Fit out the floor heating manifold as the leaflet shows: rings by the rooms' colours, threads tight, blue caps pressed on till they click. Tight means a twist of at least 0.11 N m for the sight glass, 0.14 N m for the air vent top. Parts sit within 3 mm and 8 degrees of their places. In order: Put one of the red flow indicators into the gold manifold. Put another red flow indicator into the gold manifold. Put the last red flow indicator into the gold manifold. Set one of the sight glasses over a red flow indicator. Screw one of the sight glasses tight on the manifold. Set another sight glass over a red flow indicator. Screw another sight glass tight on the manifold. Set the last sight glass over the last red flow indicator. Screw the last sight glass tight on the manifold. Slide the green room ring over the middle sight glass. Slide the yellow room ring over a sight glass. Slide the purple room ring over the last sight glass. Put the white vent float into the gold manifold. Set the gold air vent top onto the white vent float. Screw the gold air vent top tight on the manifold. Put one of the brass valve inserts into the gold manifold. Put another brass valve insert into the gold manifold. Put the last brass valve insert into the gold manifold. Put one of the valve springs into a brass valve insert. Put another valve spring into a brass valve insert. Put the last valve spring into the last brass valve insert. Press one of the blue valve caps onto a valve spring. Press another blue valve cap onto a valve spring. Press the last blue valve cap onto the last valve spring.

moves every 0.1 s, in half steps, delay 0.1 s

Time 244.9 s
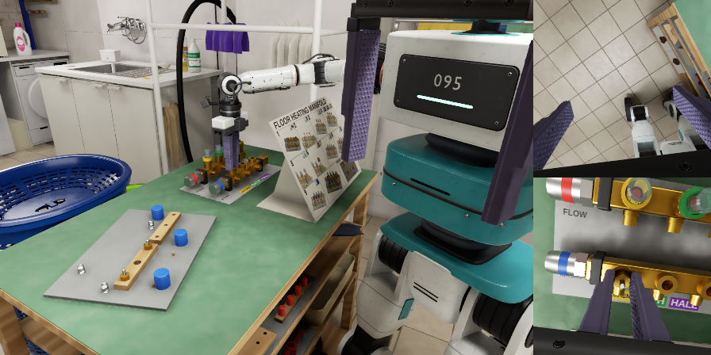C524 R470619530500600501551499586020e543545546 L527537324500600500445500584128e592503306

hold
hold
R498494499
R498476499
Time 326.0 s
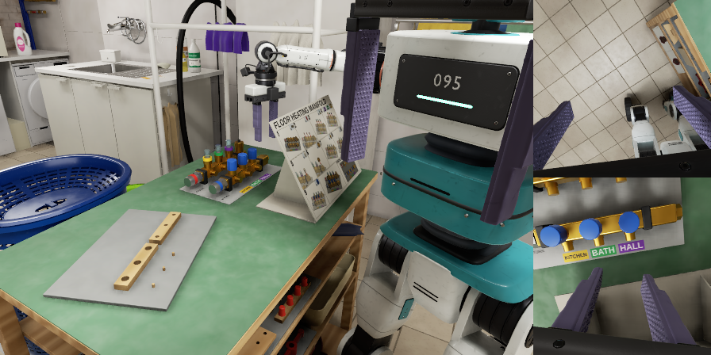C524 R497598542500600500576500565050e571540547 L527537324500600500445500584128e592503306

done
